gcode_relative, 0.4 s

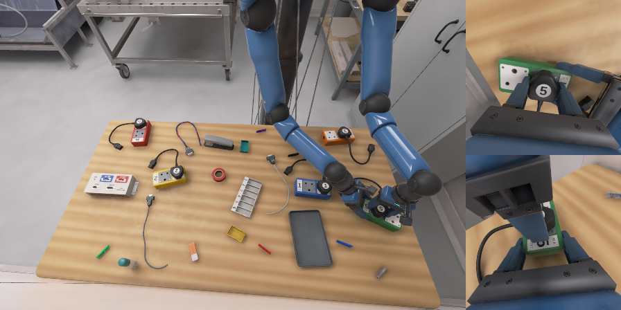R 638 108 878, 53 58 -62, 74 -67 0, 70. L 660 136 905, 2 -2 -100, -66 -75 0, 54. Base. Camera 786 -441 1701, -52 9 -85, 21 98 -3

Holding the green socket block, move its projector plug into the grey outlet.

T1 G91 G1 X-0.3 Y0.6 Z-0.6 A-0.2 B0.0 C-0.1 S81.7
T2 G91 G1 X0.2 Y0.1 Z-0.6 A-0.4 B0.0 C0.1 S65.9
